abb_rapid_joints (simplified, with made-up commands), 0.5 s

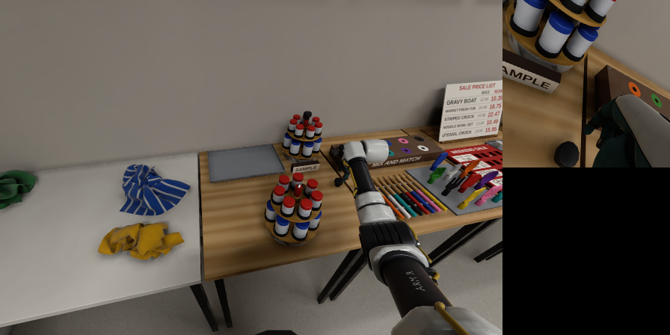R joints 44 34 54 22 -63 5, 590 -571 68, 0 0 -100, 92 -40 0, 29, tips 15 16 125, 15 77 125, 7 43 74, -9 40 66, -21 39 59. Torso joints 316. Base. Head -16 38. Camera 103 -29 644, 72 -22 -66, -28 -96 1
MoveAbsJ [44.2,34.3,54.4,22.3,-62.8,4.7], v10, fine, tool0;
g_MoveTo 28.7;
Set_thumb [14.8,16.5,124.5];
Set_index [15.2,77.0,125.2];
Set_middle [6.7,43.4,73.7];
Set_ring [-9.5,40.3,65.8];
Set_little [-20.9,39.4,59.1];
Set_torso [315.8];
Set_base [0.0,0.0,0.0];
Set_head [-16.2,38.1];

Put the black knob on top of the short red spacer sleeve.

MoveAbsJ [44.2,33.0,50.5,21.8,-58.8,3.8], v50, fine, tool0;
g_MoveTo 29.1;
Set_thumb [14.8,15.8,124.5];
Set_middle [6.6,43.4,73.5];
Set_ring [-9.5,40.1,65.2];
Set_little [-21.2,39.1,59.1];
Set_head [-16.4,38.1];
